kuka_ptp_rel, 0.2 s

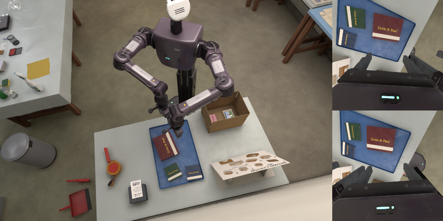R joints 106 4 -110 90 -67 9 29, 471 58 315, 13 7 -99, -52 -84 -12, 91. L joints 102 34 -110 84 -73 17 -79, 544 161 315, -2 -14 -99, -64 -76 12, 91. Torso joints 919. Base. Camera 920 388 1492, -38 -26 -89, -39 91 -10

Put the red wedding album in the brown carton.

R: PTP_REL {A1 -0.19, A2 -0.21, A3 -0.24, A4 -0.89, A5 0.14, A6 0.31, A7 -0.61}
R: GRIP(91.6)
L: PTP_REL {A1 -0.21, A2 -0.59, A3 -0.21, A4 -1.16, A5 0.05, A6 0.36, A7 -0.53}
SET_base({forward 24.9, left 25.1, turn_left -3.44})
